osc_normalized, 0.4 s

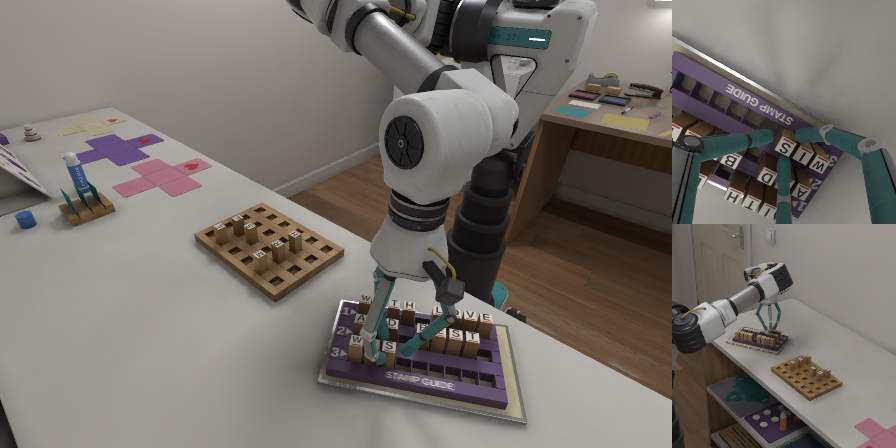R 641 75 58, 4 -3 -100, 42 -90 4, 27, tips 0 -19 199, 18 10 200, -17 10 200. Base. Camera 950 221 477, -66 -51 -56, -61 79 0

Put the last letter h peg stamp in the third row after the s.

[-0.066, -0.174, 0.169, -0.018, 0.011, 0.365, 0.70, 0.000, 0.000, 0.000, 0.000, 0.000, 0.000, 0.000, 0.000, 0.000, 0.000, 0.000, 0.000]
